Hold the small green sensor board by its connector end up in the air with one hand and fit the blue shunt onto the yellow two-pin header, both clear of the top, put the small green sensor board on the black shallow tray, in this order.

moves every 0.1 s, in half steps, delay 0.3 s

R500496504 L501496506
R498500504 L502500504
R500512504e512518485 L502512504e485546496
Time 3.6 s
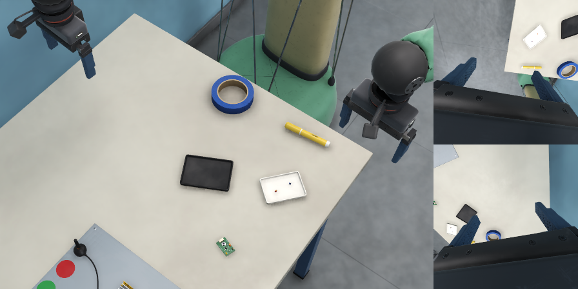C557 R425740454500600500425500567110e394691578 L575740404500600500426500567110e683680472

R500528504e510534485 L502526504e485562496
R500540502e510546485 L502540504e485574496
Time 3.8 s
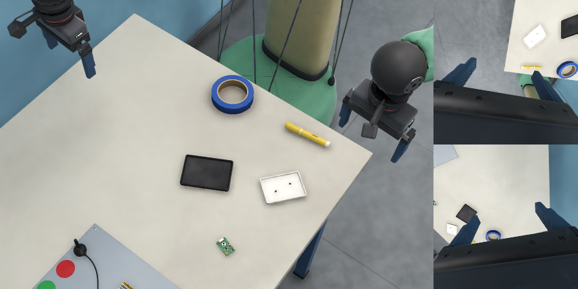C557 R425740454500600500425500567110e394691578 L575740404500600501426500567110e683681472

R498548502e510550485 L502548502e485578496
R500550502e513550487 L500550504e485576496
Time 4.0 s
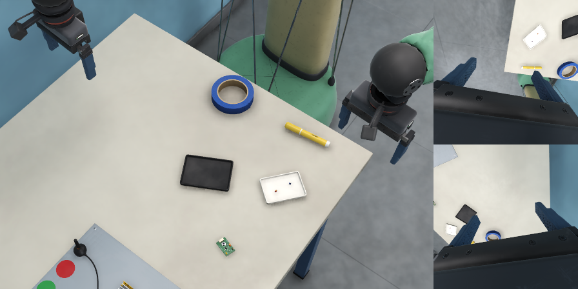C557 R425742454500600500425500567110e394692578 L575742404500600501426500567110e683682472

R500546504e511548487 L500544504e485574496
R500538504e511544487 L502536504e487570495
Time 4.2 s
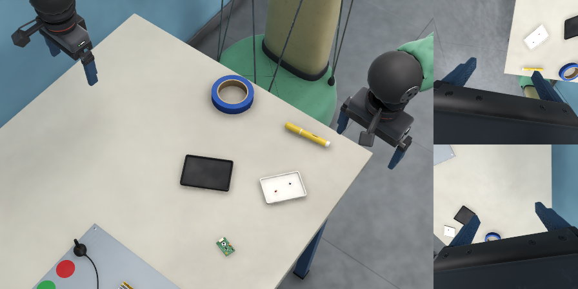C557 R425747454500600500425500567110e394697578 L575748404500600501425500567110e683687472

R498540504e511548487 L503540506e487574495
R500540504e510548485 L502540504e485574496
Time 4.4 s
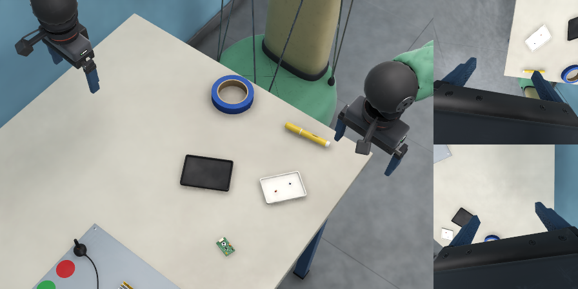C557 R425752454500600500425500567110e395703578 L575752404500600501425500567110e682692472

R500542502e510546485 L502540502e485574496
R500542502e510548485 L502542504e485574496
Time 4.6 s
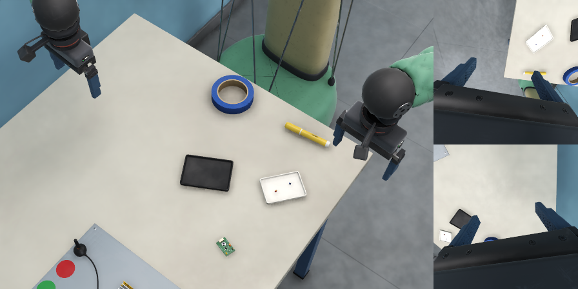C557 R425758454500600500425500567110e394707578 L575758404500600501425500567110e682697472

R500538504e511548487 L502538504e487574495
R500522504e509536487 L502520504e487562495
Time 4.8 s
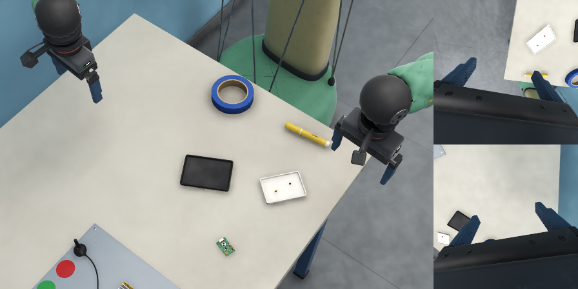C557 R425762454500600500425500567110e394712578 L575763404500600500426500567110e682702472

L502506504
hold
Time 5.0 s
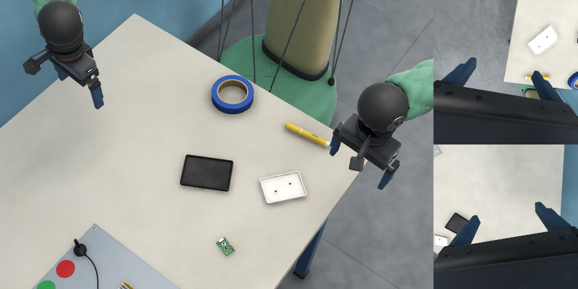C557 R425766454500600500425500567110e395717577 L575767404500600501425500567110e682707472

hold
hold
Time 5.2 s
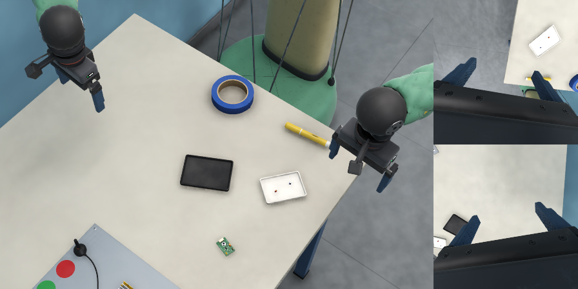C557 R425770454500600500425500567110e394721578 L575770404500600501426500567110e683711472

hold
R519502468500500500471 L492498499500496500497
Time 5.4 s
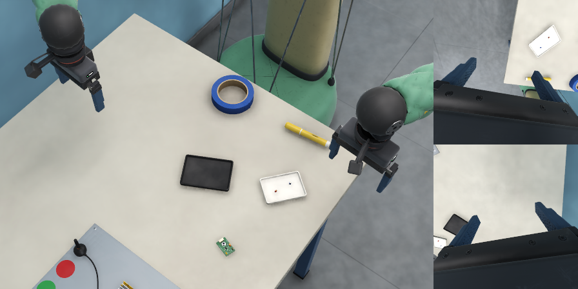C557 R425769454500600500425500567110e394721578 L575770404500600500426500567110e683711472

R542506439500502500460 L477502496498488500487
R568508442500508500460 L461510490498478500500
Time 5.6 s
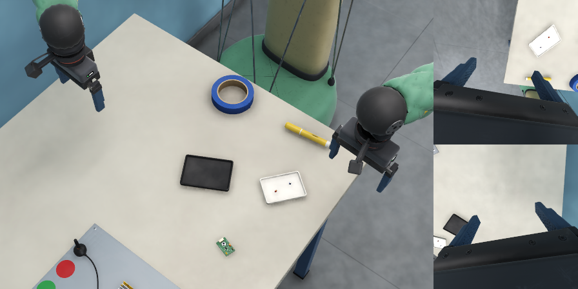C557 R425769454500600500425500567110e394721578 L575770404500600500426500567110e683711472

R579512465498516500460 L442512484498470502476
R572510480498528500500 L421512480498460502500
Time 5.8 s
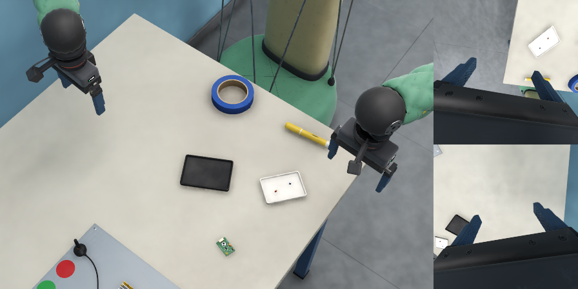C557 R426770452500600500426500567104e396721575 L575770404500600501425500566110e682713472

R553506488500542500488 L411514479496456500487
R544502493500552500500e539524470 L405520478496452500500
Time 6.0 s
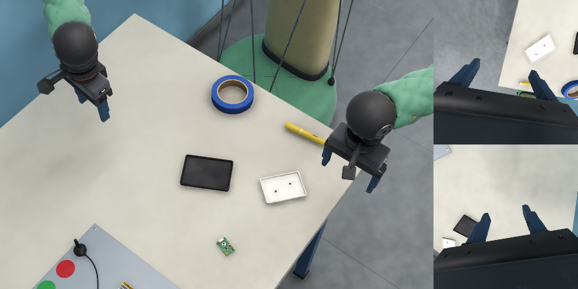C557 R435771444500600501429500570053e401721568 L569772402500600500418500558087e678719470

R538502496498556500489e537528472 L405522476496452500487
R538502496498556500500 L411524475494454501500
